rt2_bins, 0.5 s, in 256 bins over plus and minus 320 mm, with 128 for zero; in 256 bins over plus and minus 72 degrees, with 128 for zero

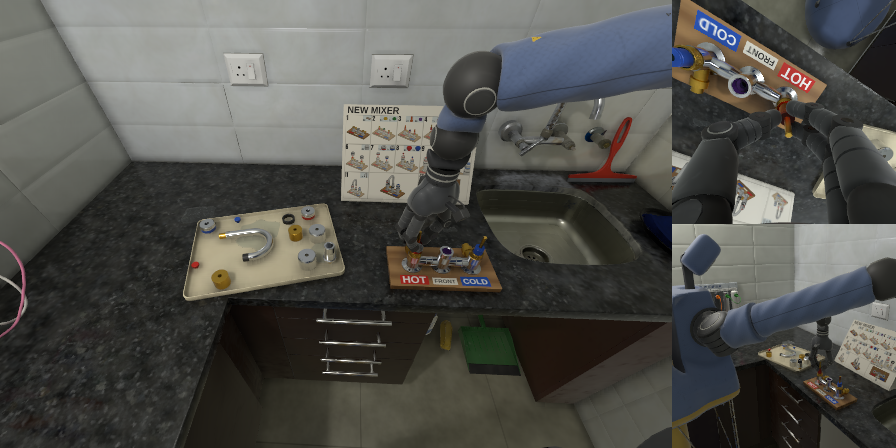R 581 -260 113, 1 2 -100, -30 95 2, 5, tips 0 -14 175, 15 12 176, -15 14 177. Base. Head -6 44. Camera 137 -15 619, 71 -7 -70, -10 -99 0

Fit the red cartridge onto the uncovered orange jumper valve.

0 128 128 120 128 128 128 255 128 128 128 128 128 128 128 128 128 128 128 128 128 128
